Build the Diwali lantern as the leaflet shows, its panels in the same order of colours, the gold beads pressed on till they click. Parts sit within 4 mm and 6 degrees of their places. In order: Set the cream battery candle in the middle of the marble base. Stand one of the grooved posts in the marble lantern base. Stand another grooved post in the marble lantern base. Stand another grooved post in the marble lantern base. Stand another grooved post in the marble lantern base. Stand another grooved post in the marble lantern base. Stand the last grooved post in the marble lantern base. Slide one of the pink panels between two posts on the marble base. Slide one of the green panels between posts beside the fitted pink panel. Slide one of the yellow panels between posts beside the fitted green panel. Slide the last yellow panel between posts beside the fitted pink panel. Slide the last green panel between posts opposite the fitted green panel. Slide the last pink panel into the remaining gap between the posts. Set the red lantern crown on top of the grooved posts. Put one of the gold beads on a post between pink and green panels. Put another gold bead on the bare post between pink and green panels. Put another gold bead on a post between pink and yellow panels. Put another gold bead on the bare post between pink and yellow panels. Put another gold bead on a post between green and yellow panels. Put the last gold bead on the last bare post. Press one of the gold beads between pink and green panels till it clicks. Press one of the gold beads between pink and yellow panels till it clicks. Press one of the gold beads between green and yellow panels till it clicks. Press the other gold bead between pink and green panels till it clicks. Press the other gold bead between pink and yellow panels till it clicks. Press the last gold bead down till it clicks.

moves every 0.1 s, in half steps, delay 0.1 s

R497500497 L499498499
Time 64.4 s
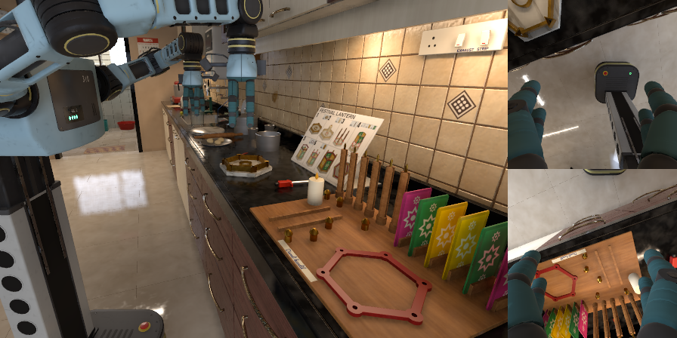C519 R497520410500600500498500600111t519434631i519566631m481566631r481434631e437477363 L450527501500600500502500400112t519566631i519434631m481434631r481566631e399486556

R497494497 L499494499
R497480497e501484504 L497480497e501482499
R496460499e501466504 L497462497e501464499
R496442499e500450506 L496442499e503448497
R496436499e501444507 L496436499e503442497
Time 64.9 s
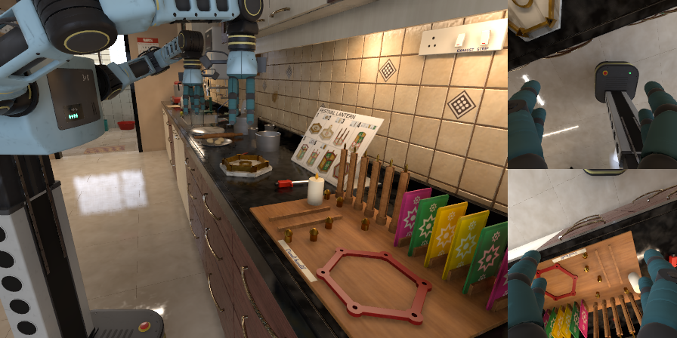C519 R497518410500600500498500600111t519434631i519566631m481566631r481434631e437475363 L450526501500600500502500400112t519566631i519434631m481434631r481566631e399484556

R499436499e501444507 L496436499e503442497
R499440499e501444504 L499440499e504442499
R499450499e503446500 L499450499e503444500
R497466497e503460497 L499466499e503456500
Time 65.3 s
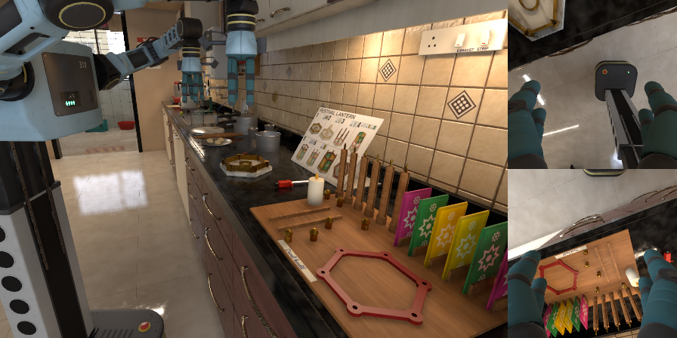C519 R497508410500600500498500600111t519434631i519566631m481566631r481434631e437466364 L450515501500600500502500400112t519566631i519434631m481434631r481566631e399475556

hold
L497492497
hold
hold
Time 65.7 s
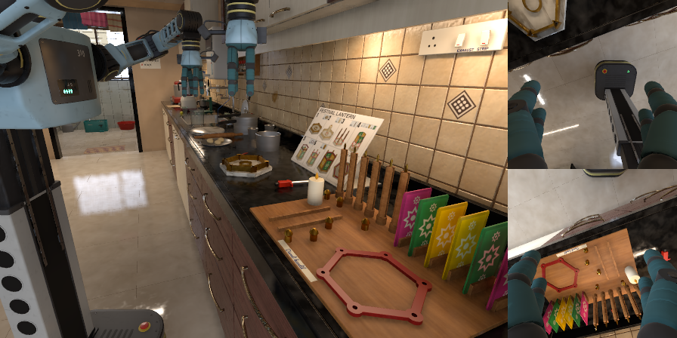C519 R497504410500600500498500600111t519434631i519566631m481566631r481434631e437461363 L450511501500600500502500400112t519566631i519434631m481434631r481566631e399470556

hold
B501500503
B503499510
B505498519
B507498528
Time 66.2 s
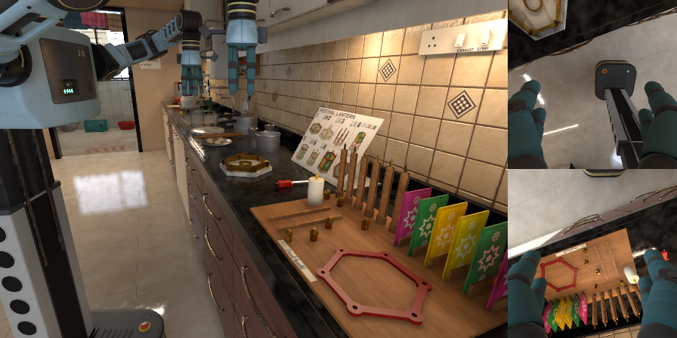C519 R498503411500600500497500600111t519434631i519566631m481566631r481434631e439461364 L450511501500600500503500400112t519566631i519434631m481434631r481566631e398470556

B509498536
B511497543
B513496551
B515496558
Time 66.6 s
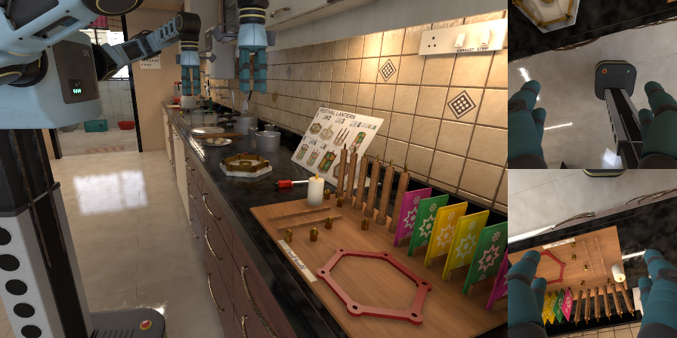C519 R503504425500600500487500599111t519434631i519566631m481566631r481434631e449461372 L447511509500600500513500401112t519566631i519434631m481434631r481566631e389470559

B517496564
B519496569
B520496574
B520496578
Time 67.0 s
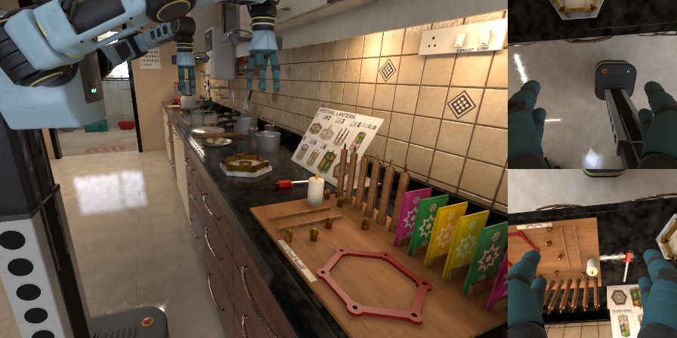C519 R510503450500600500469500595111t519434631i519566631m481566631r481434631e466461388 L439511523500600500531500405112t519566631i519434631m481434631r481566631e373470561

B521495581
B522495584
B522495585
R499500499 B522495585
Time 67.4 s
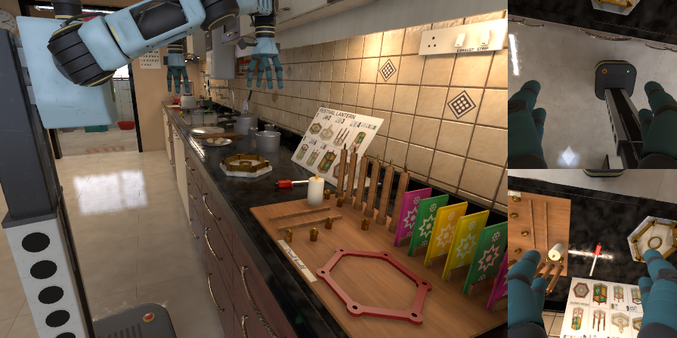C519 R511504480500600500450500587111t519434631i519566631m481566631r481434631e483461414 L427511537500600500550500413112t519566631i519434631m481434631r481566631e352470560

B522495585
B522495584
B522495581
B521495577
